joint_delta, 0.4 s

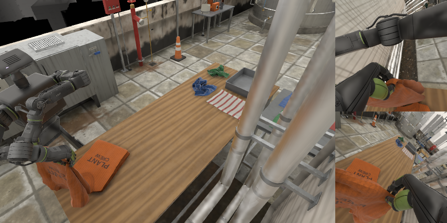R joints 99 37 -70 54 108 -95 -52, 577 -251 379, -1 -7 -100, 26 96 -7, 3, tips 19 40 124, 25 57 126, 4 58 126, -13 52 122, -28 52 109. L joints 109 -7 -83 81 99 -57 16, 368 -250 378, 1 -7 -100, -23 97 -7, 3, tips 15 -44 122, 21 -61 125, 4 -63 125, -12 -59 122, -27 -57 109. Torso joints 461. Base. Camera 1216 -457 1113, -33 65 -68, 91 42 -4

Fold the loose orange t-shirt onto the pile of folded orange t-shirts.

R464528483535507540486497t501528487i495482492m500490495r501499500l500500500 L468492468517458536523497t504478489i499516494m501510496r500502499l500500500 B500500500
